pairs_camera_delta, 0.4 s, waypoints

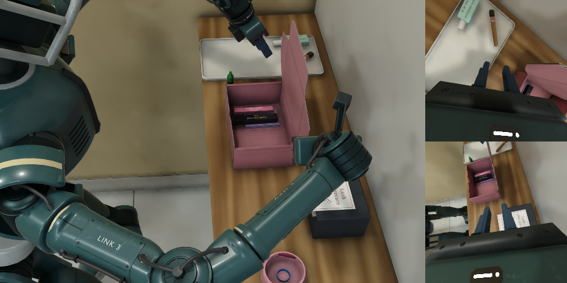R 190 7 1037, -5 -7 100, 100 -5 5, 24. L 130 -238 1405, 47 51 72, 39 61 -69, 30. Base. Camera 1007, 0 -66 -75

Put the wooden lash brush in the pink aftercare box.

R: position x=+0 y=+0 z=+0 | L: position x=+46 y=-36 z=+49 rotation rx=-6.4 ry=-9.5 rz=-9.4 | base forward=+0 left=+0 turn_left=+0.0
